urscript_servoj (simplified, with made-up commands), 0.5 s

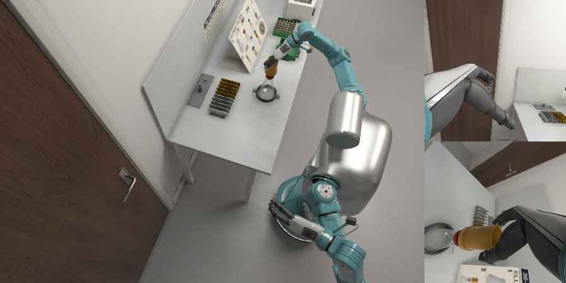R joints 84 65 -35 101 92 -86 -39, 538 -351 1095, 37 -17 -91, 44 90 1, 74, tips 15 2 124, 24 91 126, 7 92 126. L joints 108 128 -22 112 137 -80 50, 205 404 1328, 57 -60 -56, -82 -45 -34, 96, tips 15 12 123, 21 -106 124, 4 -106 125. Torso joints 225. Base. Camera 279 706 2262, 25 -38 -89, -88 -47 -5
right: servoj([1.4681, 1.1335, -0.6162, 1.7564, 1.6045, -1.5003, -0.6814])
right: rq_move(58)
right: set_thumb([0.015, 0.002, 0.124])
right: set_index([0.024, 0.091, 0.126])
right: set_middle([0.007, 0.092, 0.126])
left: servoj([1.8889, 2.2418, -0.3843, 1.9587, 2.3870, -1.3931, 0.8780])
left: rq_move(0)
left: set_thumb([0.015, 0.012, 0.123])
left: set_index([0.021, -0.106, 0.124])
left: set_middle([0.004, -0.106, 0.125])
set_torso([0.225])
set_base([0.000, 0.000, 0.0000])

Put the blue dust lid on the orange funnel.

right: servoj([1.6418, 1.0346, -0.6261, 1.4337, 1.5460, -1.6435, -0.8298])
right: rq_move(141)
right: set_thumb([0.015, 0.019, 0.124])
right: set_index([0.023, 0.076, 0.126])
right: set_middle([0.007, 0.075, 0.125])
left: servoj([1.8877, 2.2417, -0.3831, 1.9595, 2.3870, -1.3925, 0.8788])
